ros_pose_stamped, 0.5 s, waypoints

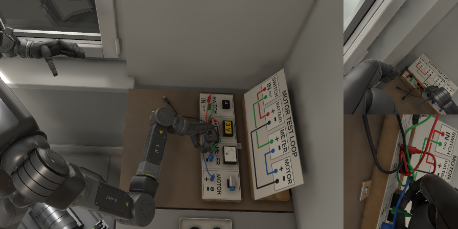R 515 -363 50, -3 -87 -50, 100 -6 4, 0, tips 16 35 107, 19 56 109, 7 45 64, -10 43 57, -22 41 52. L 309 166 190, 7 -99 -15, -100 -7 -6, 96, tips 15 12 123, 21 -106 124, 4 -106 125, -13 -107 122, -28 -104 102. Base. Camera -4 -612 1202, 38 34 -86, 73 -68 6
right_pose: {position: {x: 0.5151, y: -0.3632, z: 0.0500}, orientation: {x: 0.638, y: 0.584, z: -0.352, w: 0.356}}
right_gripper: {position: 0.0004}
right_thumb: {thumb_x: 0.0160, thumb_y: 0.0350, thumb_z: 0.1066}
right_index: {index_x: 0.0185, index_y: 0.0560, index_z: 0.1094}
right_middle: {middle_x: 0.0066, middle_y: 0.0448, middle_z: 0.0638}
right_ring: {ring_x: -0.0099, ring_y: 0.0425, ring_z: 0.0572}
right_little: {little_x: -0.0215, little_y: 0.0415, little_z: 0.0516}
left_pose: {position: {x: 0.3091, y: 0.1657, z: 0.1903}, orientation: {x: 0.539, y: -0.532, z: 0.492, w: 0.429}}
left_gripper: {position: 0.0960}
left_thumb: {thumb_x: 0.0150, thumb_y: 0.0120, thumb_z: 0.1231}
left_index: {index_x: 0.0211, index_y: -0.1057, index_z: 0.1242}
left_middle: {middle_x: 0.0040, middle_y: -0.1062, middle_z: 0.1253}
left_ring: {ring_x: -0.0125, ring_y: -0.1069, ring_z: 0.1215}
left_little: {little_x: -0.0282, little_y: -0.1044, little_z: 0.1022}
base: {forward: 0.0000, left: 0.0000, turn_left: 0.000}

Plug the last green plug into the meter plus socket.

right_pose: {position: {x: 0.5126, y: -0.3625, z: 0.0345}, orientation: {x: 0.638, y: 0.584, z: -0.353, w: 0.356}}
right_gripper: {position: 0.0000}
right_thumb: {thumb_x: 0.0202, thumb_y: 0.0547, thumb_z: 0.0954}
right_index: {index_x: 0.0229, index_y: 0.0371, index_z: 0.0957}
right_middle: {middle_x: 0.0066, middle_y: 0.0449, middle_z: 0.0639}
right_ring: {ring_x: -0.0100, ring_y: 0.0424, ring_z: 0.0574}
right_little: {little_x: -0.0214, little_y: 0.0420, little_z: 0.0512}
left_pose: {position: {x: 0.3090, y: 0.1657, z: 0.1903}, orientation: {x: 0.541, y: -0.532, z: 0.491, w: 0.428}}
base: {forward: 0.0000, left: -0.0001, turn_left: 0.000}
